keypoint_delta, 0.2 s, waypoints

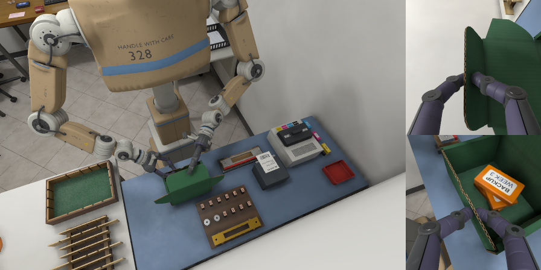R -136 879 349, 74 67 -9, -12 0 -99, 0, tips 0 -8 145, 0 8 147. L -47 718 284, -37 12 -92, -7 99 15, 0, tips 0 5 144, 0 -9 147. Base. Camera 941, 0 85 52, 100 0 0

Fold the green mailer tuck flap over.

R500500500499500500499500500t500507497i500489495 L502526497501492499500492501t500488494i500528484 B500500500
